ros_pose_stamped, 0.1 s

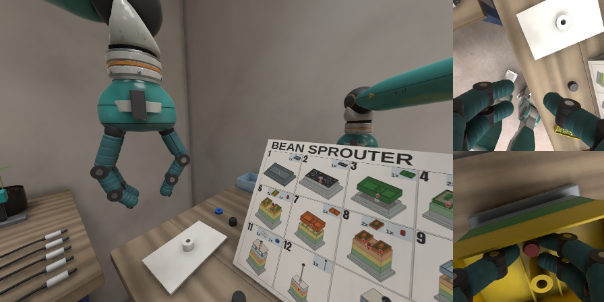R 635 -345 131, -3 -4 -100, -71 -71 5, 16, tips 0 -17 145, 12 16 146, -12 16 146. L 403 129 212, 0 0 -100, 49 -87 0, 28, tips 0 23 145, 12 -22 147, -12 -22 146. Base. Camera 201 4 313, 98 5 -20, 5 -100 0
right_pose: {position: {x: 0.6348, y: -0.3452, z: 0.1306}, orientation: {x: 0.923, y: -0.383, z: -0.007, w: 0.022}}
right_gripper: {position: 0.0159}
right_thumb: {thumb_x: 0.0000, thumb_y: -0.0171, thumb_z: 0.1450}
right_index: {index_x: 0.0115, index_y: 0.0160, index_z: 0.1461}
right_middle: {middle_x: -0.0115, middle_y: 0.0158, middle_z: 0.1463}
left_pose: {position: {x: 0.4028, y: 0.1286, z: 0.2123}, orientation: {x: -0.967, y: -0.253, z: 0.001, w: 0.001}}
left_gripper: {position: 0.0280}
left_thumb: {thumb_x: 0.0000, thumb_y: 0.0232, thumb_z: 0.1451}
left_index: {index_x: 0.0115, index_y: -0.0219, index_z: 0.1468}
left_middle: {middle_x: -0.0115, middle_y: -0.0219, middle_z: 0.1464}
base: {forward: 0.0000, left: 0.0000, turn_left: 0.000}

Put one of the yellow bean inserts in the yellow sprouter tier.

right_pose: {position: {x: 0.6340, y: -0.3452, z: 0.1600}, orientation: {x: 0.923, y: -0.383, z: -0.007, w: 0.022}}
right_gripper: {position: 0.0184}
right_thumb: {thumb_x: 0.0000, thumb_y: -0.0185, thumb_z: 0.1449}
right_index: {index_x: 0.0115, index_y: 0.0174, index_z: 0.1461}
right_middle: {middle_x: -0.0115, middle_y: 0.0170, middle_z: 0.1465}
left_pose: {position: {x: 0.3943, y: 0.1084, z: 0.2091}, orientation: {x: -0.954, y: -0.301, z: 0.001, w: 0.001}}
left_gripper: {position: 0.0309}
left_thumb: {thumb_x: 0.0000, thumb_y: 0.0248, thumb_z: 0.1451}
left_index: {index_x: 0.0115, index_y: -0.0236, index_z: 0.1467}
left_middle: {middle_x: -0.0115, middle_y: -0.0236, middle_z: 0.1464}
